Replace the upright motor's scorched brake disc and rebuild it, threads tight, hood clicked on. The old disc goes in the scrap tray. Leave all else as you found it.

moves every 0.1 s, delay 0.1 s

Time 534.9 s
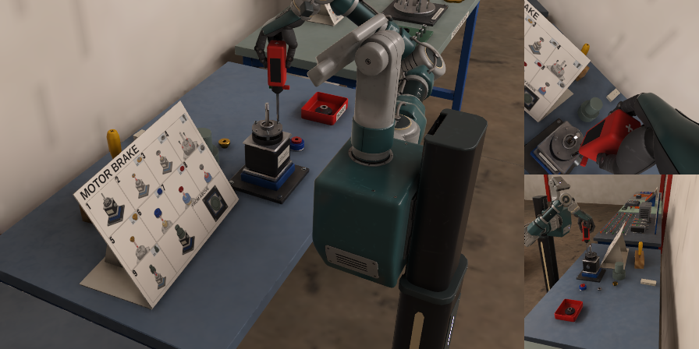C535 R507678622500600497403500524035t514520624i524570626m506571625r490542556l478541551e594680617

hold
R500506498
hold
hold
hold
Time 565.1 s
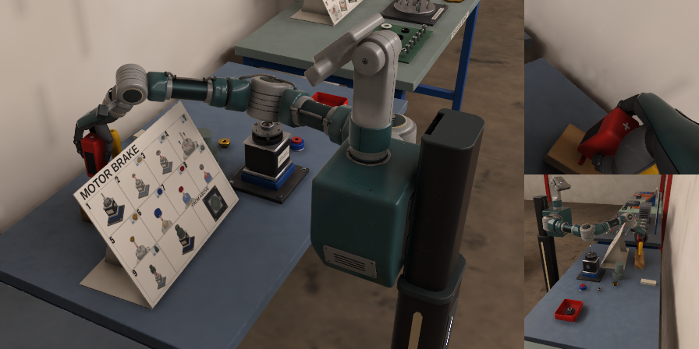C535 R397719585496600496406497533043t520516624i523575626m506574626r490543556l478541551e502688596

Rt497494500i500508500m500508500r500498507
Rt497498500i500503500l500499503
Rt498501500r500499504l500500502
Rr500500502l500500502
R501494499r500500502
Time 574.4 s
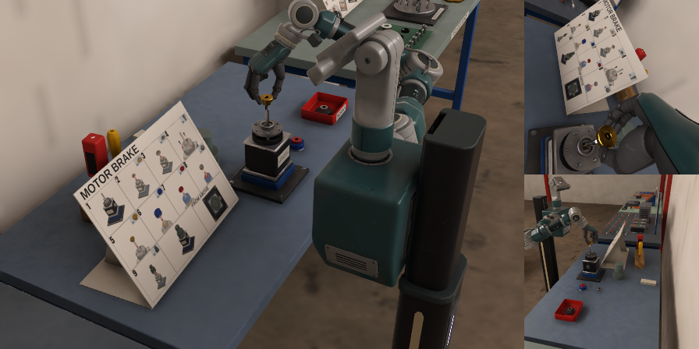C535 R501700617500600500408500460025t515528624i524569625m507566624r490543556l478542551e594685618

R500502499
hold
hold
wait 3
R499500498
hold
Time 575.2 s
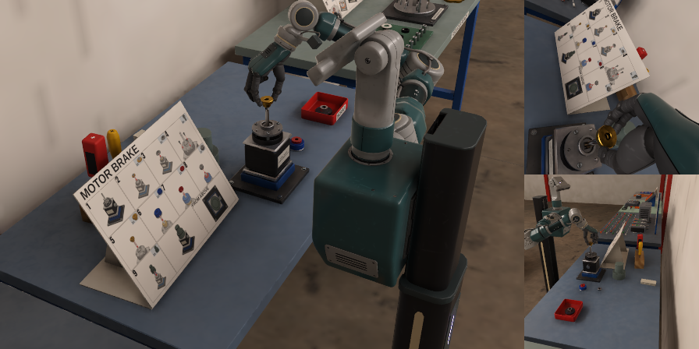C535 R501701617500600500408500460025t515528624i524569625m507566624r490543556l478542551e594685617

hold
hold
R499502499t503529489i498485495m499489495
R499508499
R499514499
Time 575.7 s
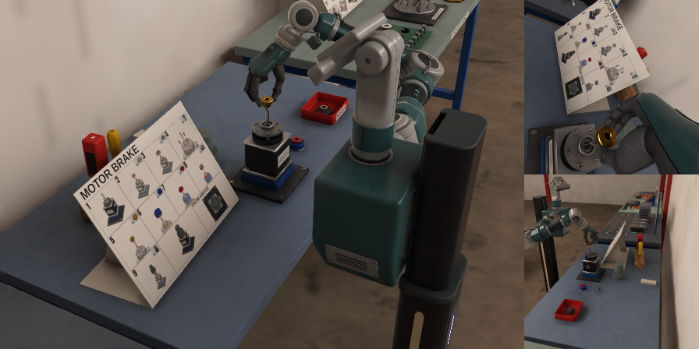C535 R500701617500600500408500460025t515528624i524569625m506566624r490543556l478542551e594685617

R499516498
R499516498
R499516499
R499515499
R499513498
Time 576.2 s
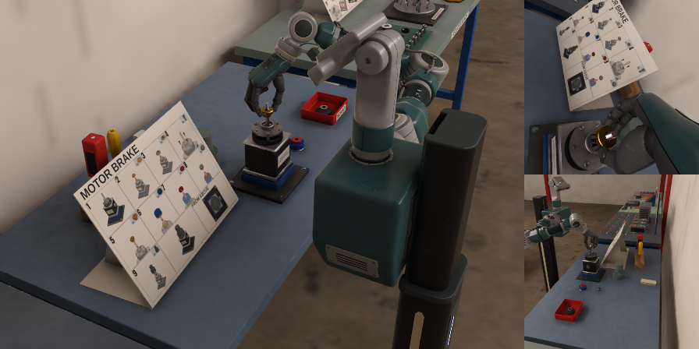C535 R501709617500600500408500460025t515527624i524569625m506565624r490543556l478542551e597685616

R499511498
R499508499
R499505499
hold
hold
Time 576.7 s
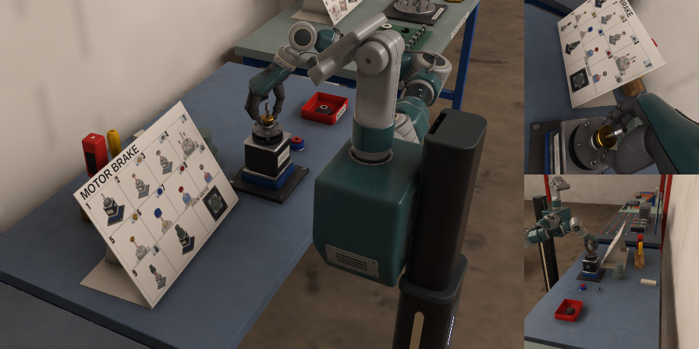C535 R501714617500600500408500460025t515527624i524569625m506565624r490543556l478542551e599685615

hold
R499501499
R499502499
R498503498
R498503498
R500499499
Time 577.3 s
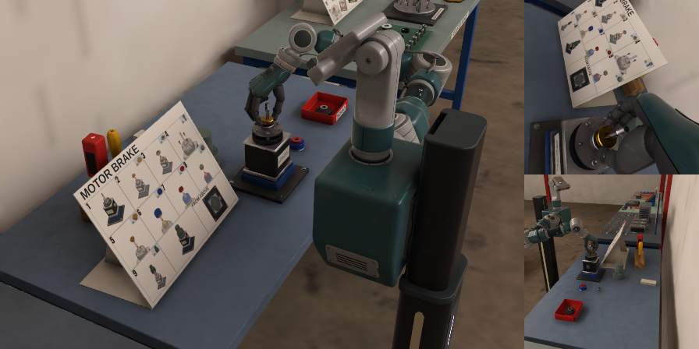C535 R501715617500600500408500460025t515527624i524569625m506565624r490543556l478542551e599684615

R500499499
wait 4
Rt503526491i498486497m500491497
R499500498t501512497i499494499m500496499
Rt500499500i500500499m500501500
Rt500499500i500501500
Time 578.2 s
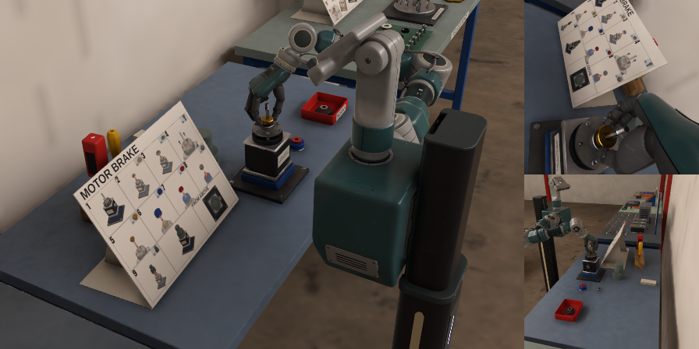C535 R501715617500600500408500460025t515527624i524569625m506566624r490543556l478542551e599684615

Rt500499500i500502500m500502500
R500499499t500499500i500503500m500502500
Rt500498500i500504500m500504500
Rt500489500i500510501m500510501r500498503l501498502
Rt500486500i500513501m500514501r500498506l500499503
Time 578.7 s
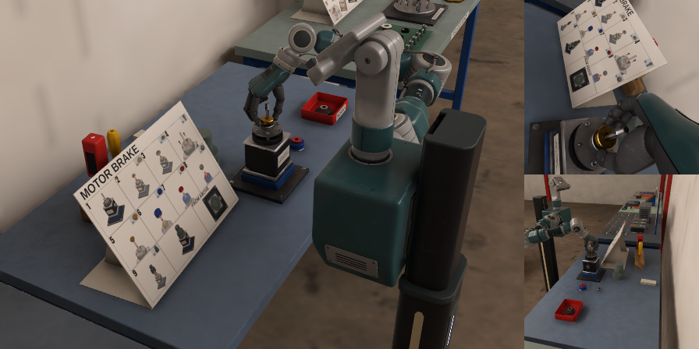C535 R500715617500600500408500460032t515523624i524573625m506569624r490543556l478542551e599685615

Rt500489500i500509500r500499504l501498506
Ri500503500r500500503
Rm501502500r500500502l500500502
Rl500500502
R500492498r500500502
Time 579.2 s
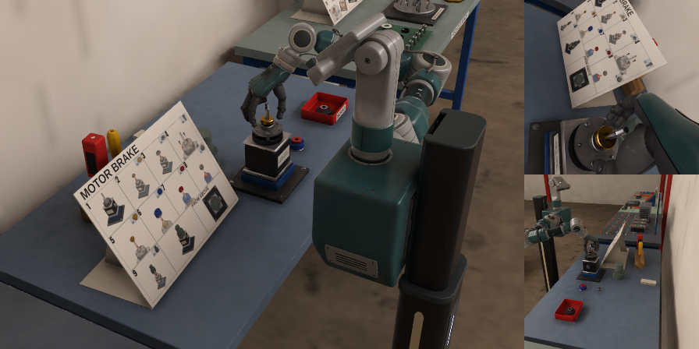C535 R500715617500600500408500460058t515510624i524584626m506582625r490541562l479540557e599684615

R501481498r500500502l501499502
R501466499m500501500r500500502
R502455500r500500502l500500501
R508462512500503500500
R517481528500508500500r500499501
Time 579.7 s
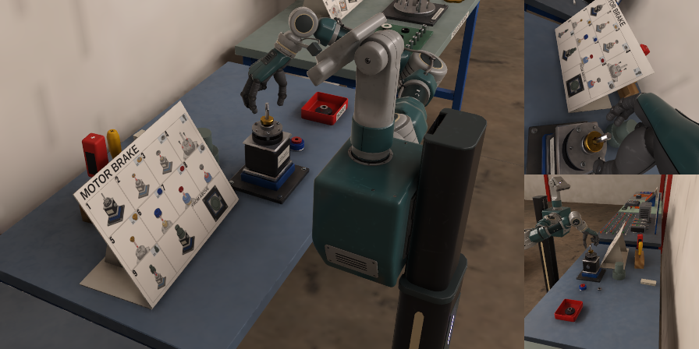C535 R501702618500600500408500460058t515510624i524583626m507583625r490541565l479539559e595685617

R521507536500509500500
R519529534500509500500
R516542529500508500500
R515545527501507500500
R515545527501507501500
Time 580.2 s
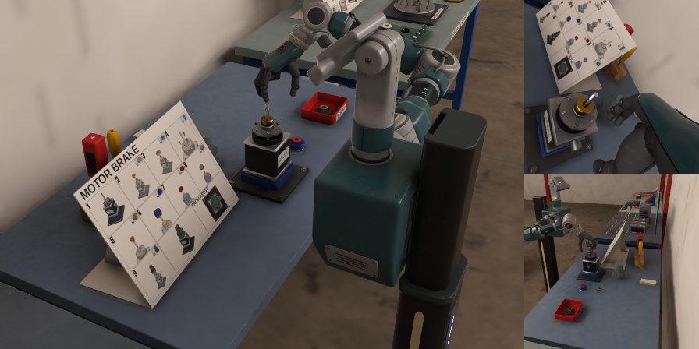C535 R510708634500600499403500474058t515510624i524583626m507583625r490540566l478539559e604681613

R515545527501507501500
R515545527500507500500
R515545527500507500500
R513544526501507500500
R512543523501506500500
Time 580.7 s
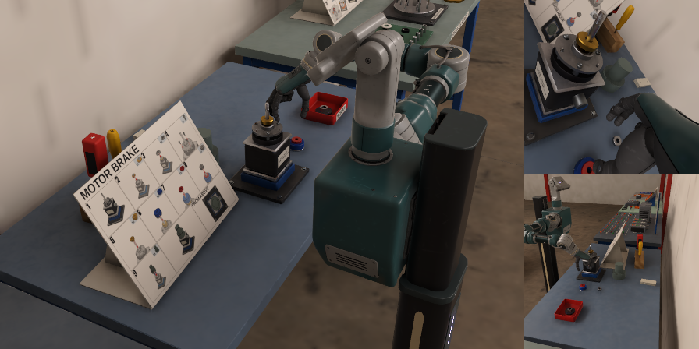C535 R518733649500600499401500486058t515510624i524583626m507583625r490540566l479539559e609678610

R509537515501504500500
R505528507
R502515501500501500500
R500505499
hold
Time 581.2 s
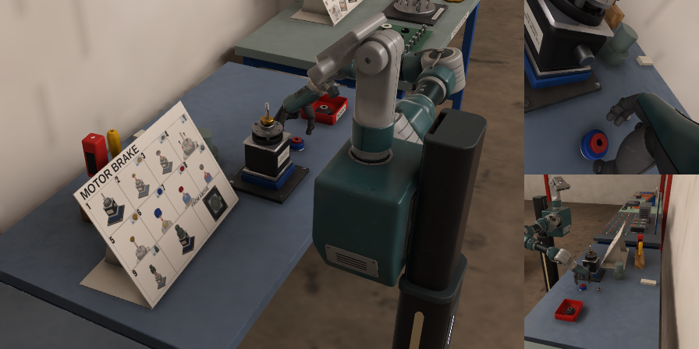C535 R522750656500600500400500493058t515510624i524583626m507583625r490540566l478539559e608680611

hold
R500505498
R500510498
R501514499
R501514499
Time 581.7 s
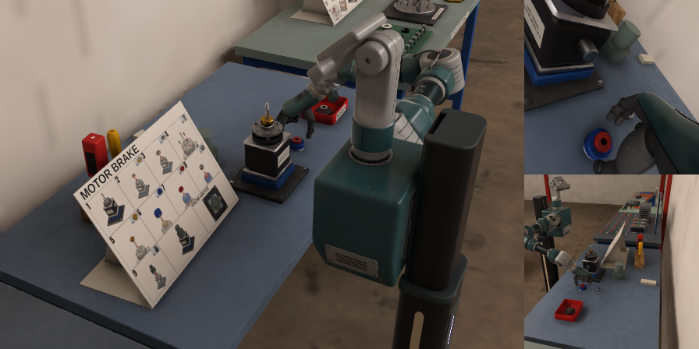C535 R522753656500600500400500493058t515510624i524583626m507583625r490540566l479539559e607681611

R501513499
R501511499
R501506499
hold
hold
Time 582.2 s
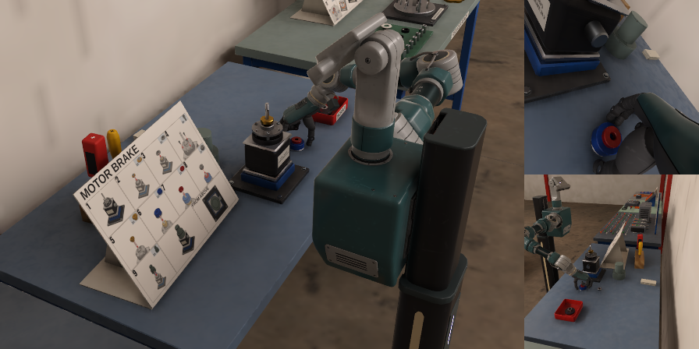C535 R522759656500600500400500493058t515510624i524583626m507583625r490540566l479539559e606682612

Rt500503500i500498499m500498500
Rt500509500i500492499m500492500
Rt500512500i500488500m500488500
Rt500511500i500489500m500489500
Rt500505499i499499500m500499500
Rt501516496i498495498m499497498r500500498l500500498
Rt503528492i498489497m499491496r500500497l501500497
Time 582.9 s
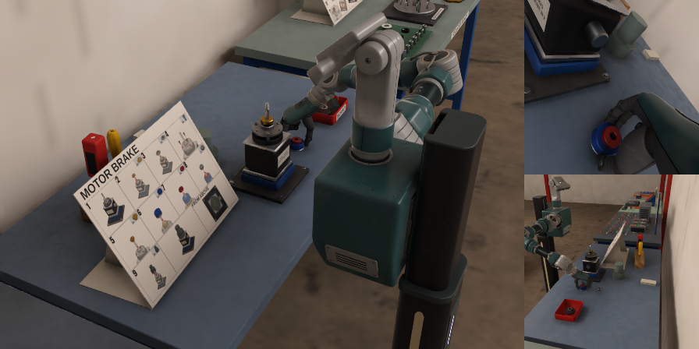C535 R522759656500600500400500493041t515518625i524574625m507573625r490540566l478539559e606682612

Rt503527492i499486497m499488496r500500497
R500499498t503528492i499482497m500485496r500500497l501501497
Ri498481496r500500497
Rr500500497l500500498
Ri498483496r500500497l500500498
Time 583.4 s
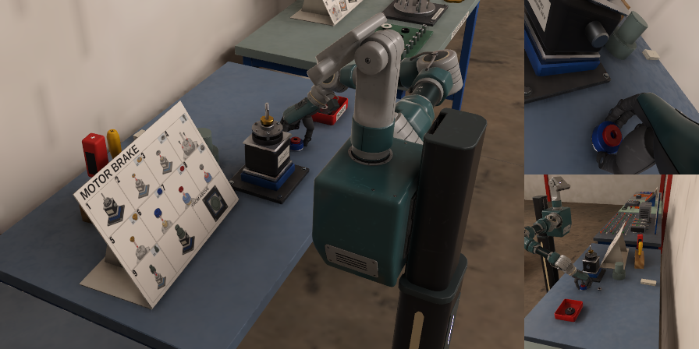C535 R522759656500600500400500493038t515521624i524575625m506573625r490540561l479540555e606682612

hold
R501497499r500501497l500501498
R501488499
R499475497
R496461491501499500500t502529491r499501499l500501499
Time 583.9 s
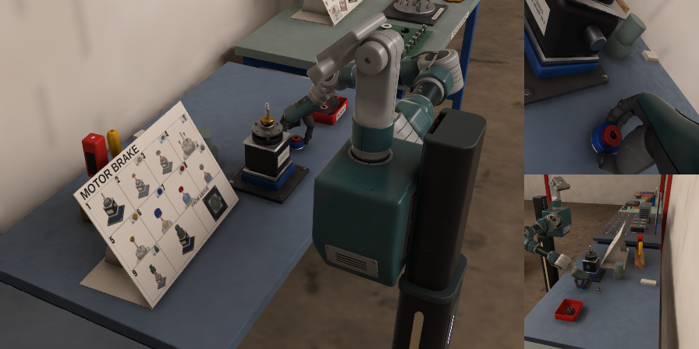C535 R522756656500600500400500493038t515521624i524575625m506573625r490541557l479541552e606681612

R493452483501496500500
R489449476500494500500
R487450473500494500500r500502499
R486451472500493500500
R486451471500493500500
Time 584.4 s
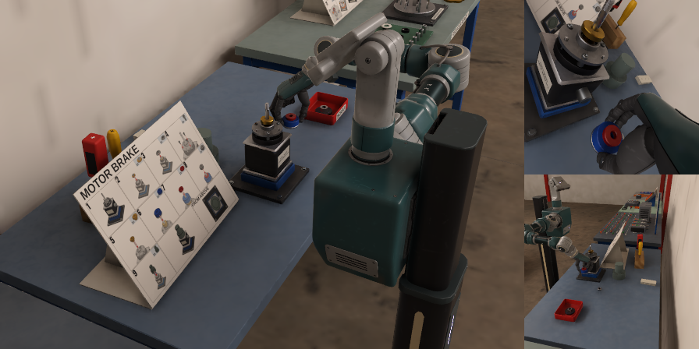C535 R517732646500600501401500485038t514521624i524574625m506573625r490542556l478542551e610677609

R486451471499493500500
R486450471499493500500
R486451471500493500500
R485453470500493500500
R483462466500492500500
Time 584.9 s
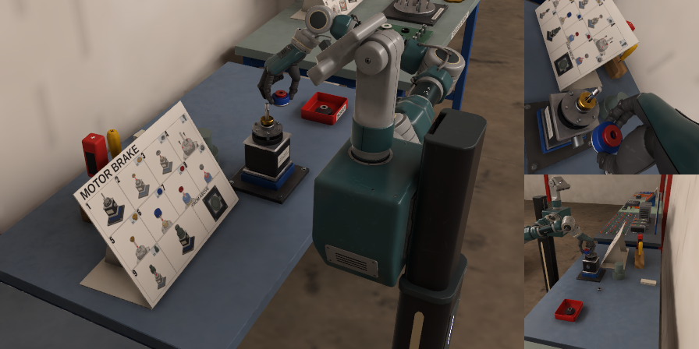C535 R509706632500600501404500472038t514521624i524574625m506573625r490543556l478542551e606680612

R481473463500491500500e473511513
R483488468500492500500e480507509
R487499476500495500500e489504505
R494504487499497500500e496502502
Re500499500
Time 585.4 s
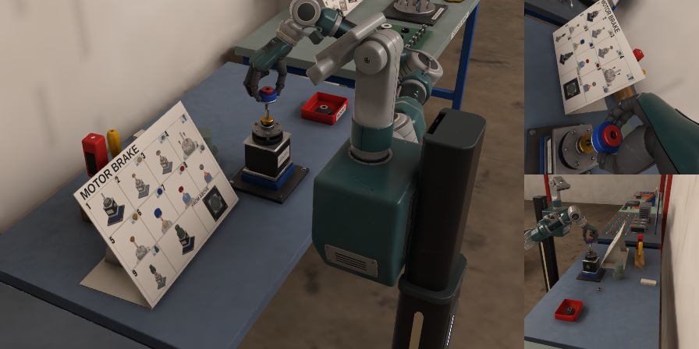C535 R501697617500600501408500461038t514521624i524574625m506573625r490543556l478542551e594685618

R500499498500500500500
R500499498
hold
hold
R501501499
R500503500
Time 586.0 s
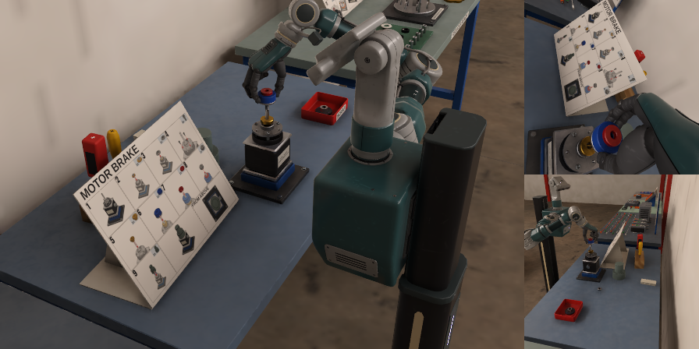C535 R501698617500600500408500460038t514521624i524574625m506573625r490543556l478542551e594685618

R500504500
R500504499
R500504498
R500504498
R500504499
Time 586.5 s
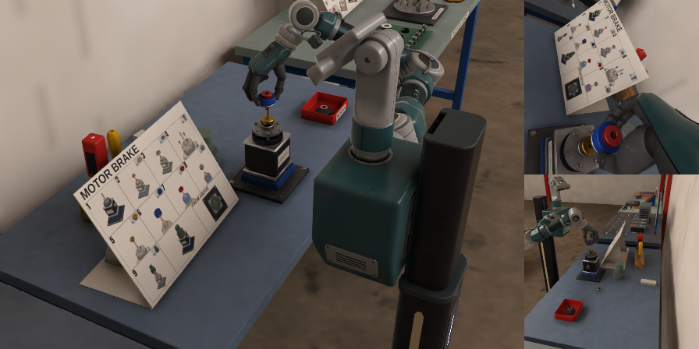C535 R501700617500600500408500460038t514521624i524574625m506573625r490543556l478542551e595685617

R500503499
hold
R500500498
hold
hold
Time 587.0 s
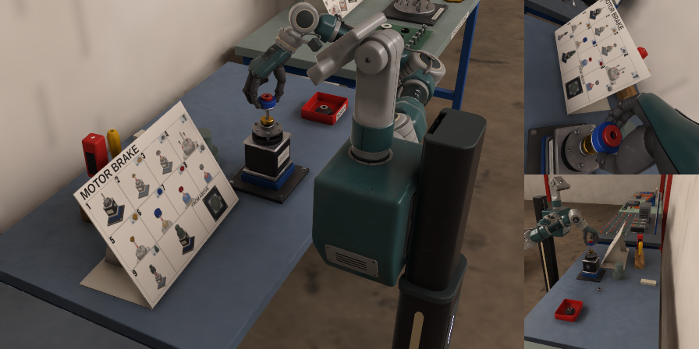C535 R501702617500600500408500460038t514521624i524574625m506573625r490543556l478542551e595685617

R500500499
R500506499
R500513499
R500516499
R500516499
R500512498
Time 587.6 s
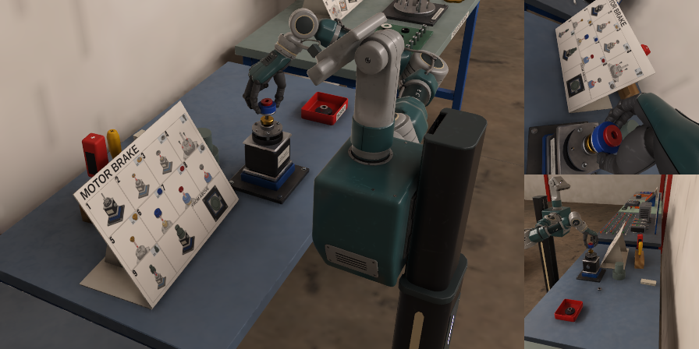C535 R501706617500600500408500460038t514521624i524574625m506573625r490543556l478542551e597685616

R500507498
R500503499
hold
hold
hold
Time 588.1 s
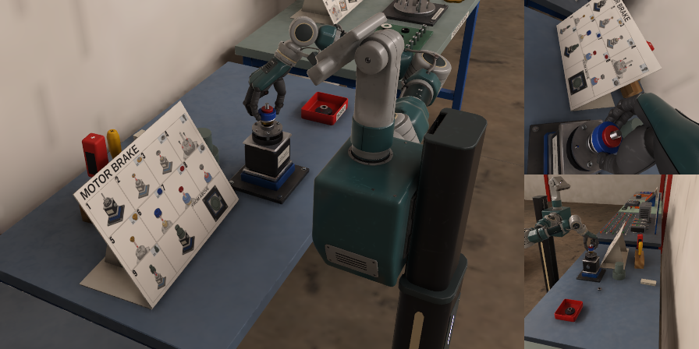C535 R501710617500600500408500460038t514521624i524574625m506573625r490543556l478542551e599684616

Rt502516497i499492499m500493498
Rt499500500i500499500m500499500
Rt500499500i500501500m500501500
Rt500499500i500502500m500502500
Rt500499500i500502500m500502500
Rt500498500i500503500m500503500
Rt500491500i500508500m500508500r500498504l500499501
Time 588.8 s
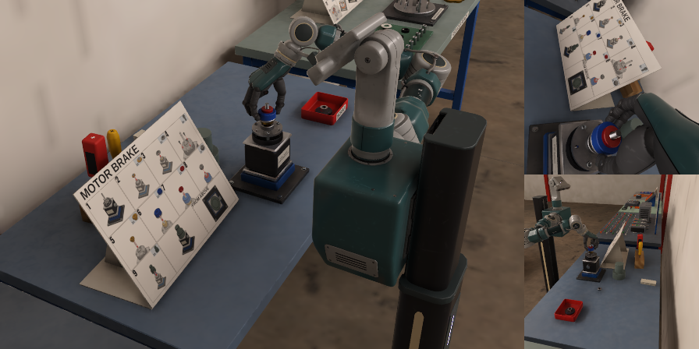C535 R501710617500600500408500460043t514517624i524577625m506575625r490543556l478542551e599684616

Rt500492500i500507500r500499504l501498505
Rt501495500i500504500r500498507l500499504
Rl500499503
R500493498r500501503l500500502
R501483498r500500502
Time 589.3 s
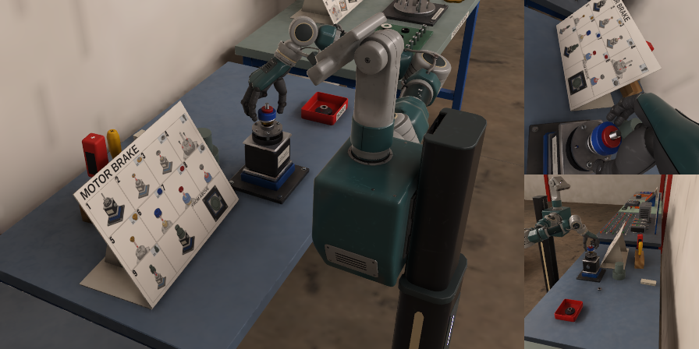C535 R501710617500600500408500460058t515510624i524584625m506583625r490541563l478540556e599684616

R500472502r500500502l501500502
R499464510500501500500
R498477521500502500500l500500502
R498503534500504500500r500499501
R497527540500505500500
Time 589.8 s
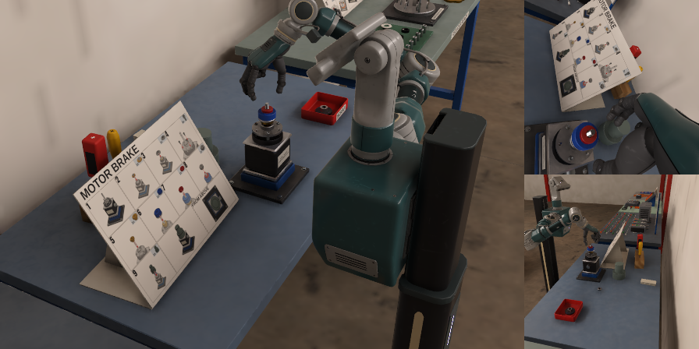C535 R500698624499600500407499462058t515510624i524584625m506583625r490541565l478540559e592686618

R497539538500505500500l501499501
R497543534500504500500
R497543532501504500500
R497543532501504500500
R497543533501504500500
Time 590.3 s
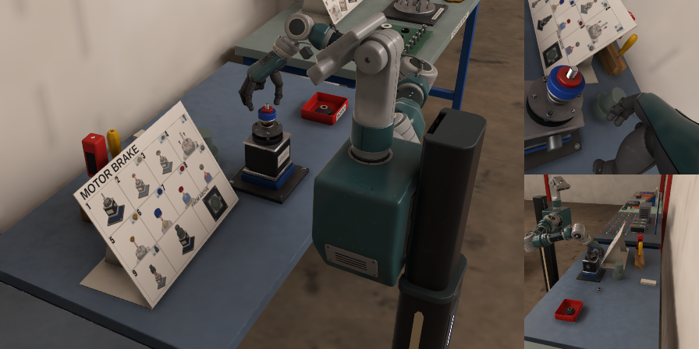C535 R498720643500600500405500470058t515510624i524584625m506583625r490540566l479539560e592689618

R497544533501504500500
R497544532501504500500
R497543531500504500500
R497541529500504500500e480516502
R498537521e484512501
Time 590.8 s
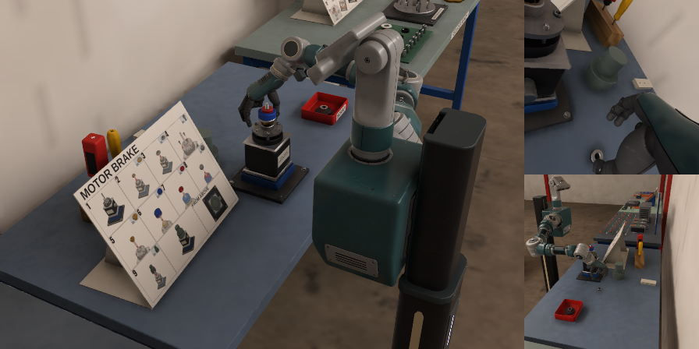C535 R497743661500600499403500477058t515510624i524584625m506583625r490540566l479539560e585697619

R499528510
R500517503
R501507500501501500500
hold
hold
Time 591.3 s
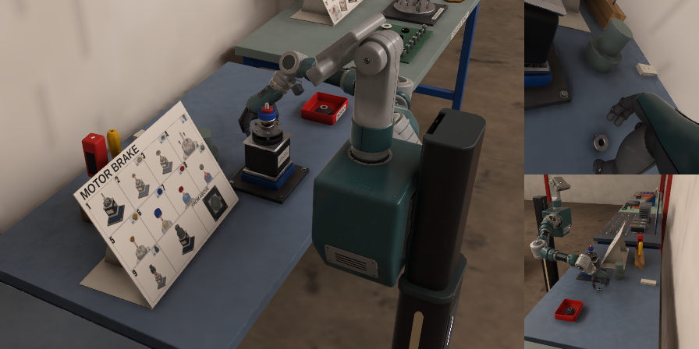C535 R497754666500600500402500479058t515510624i524584625m506583625r490540566l479539560e580701620

hold
R501503499t500505500i500494500m500495500
R502508499i500490500
R502511499t500505500i500495500m500495500
R501509499t500504500i500495500m500495500
R500505499t500504500m500495500
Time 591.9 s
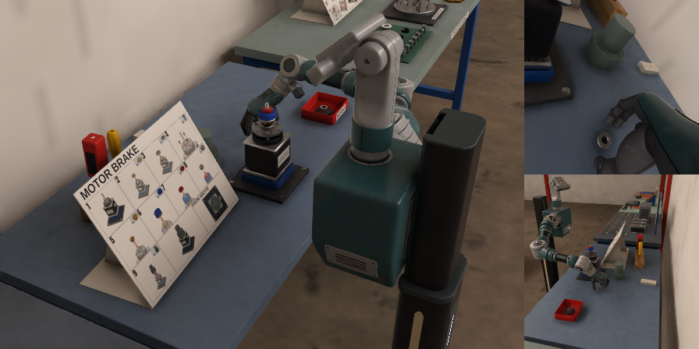C535 R497757666500600500402500479047t515515624i524576625m506578625r490540566l479539560e580702619

Rt500504500
Rt500502500m500499500
Rt500512498i499494499m500495499r500501498l500501498
Rt500502500i500498500m500499500r500501500l500501500
R500501499i500501500m500501500
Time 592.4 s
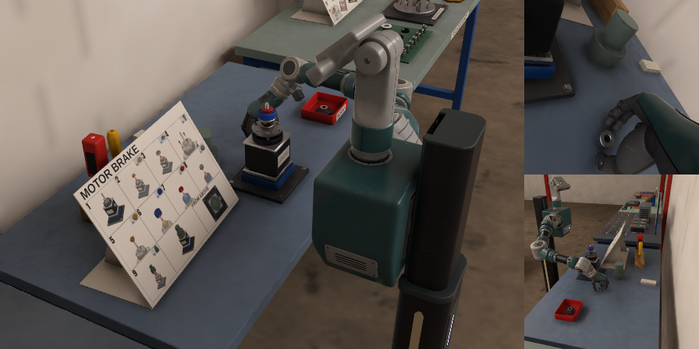C535 R497759666500600500402500479036t515521624i524572625m506573625r490540566l479539559e580702619

R500503499r500500501l500500501
R500504498
R500499499
R501499499t500499500
hold
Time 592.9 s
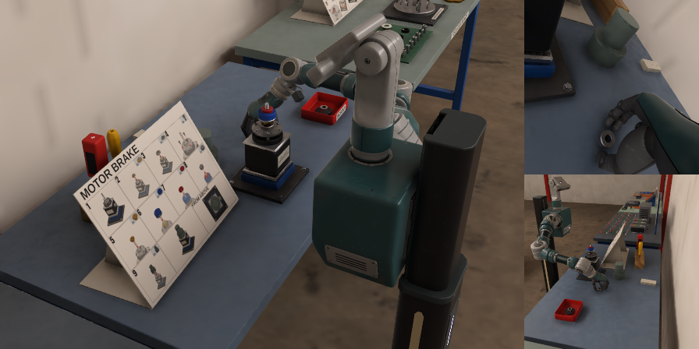C535 R497760666500600500402500479037t515521624i524573625m506574625r490541566l479540560e580703619

R501499498
hold
hold
R500498498i500499500
R500497498t500504500i500496500m500496500
hold
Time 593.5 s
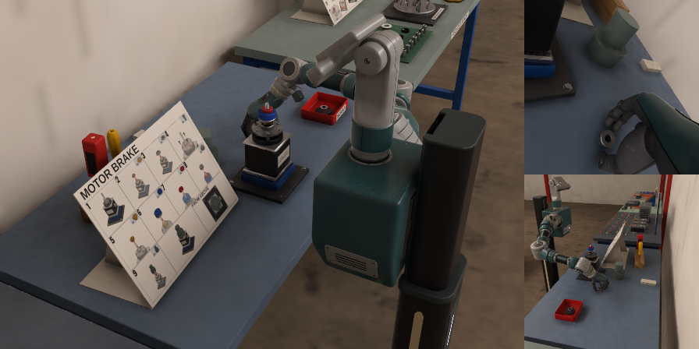C535 R497759666500600500402500479037t515521624i524572625m506574625r490541566l479540560e580703619

Rt500504500i500496500m500496500
R501499499t500504500i500496500m500496500
Rt500504500i500496500m500496500
Ri500495500m500496500
Rt500504500i500495500m500496500
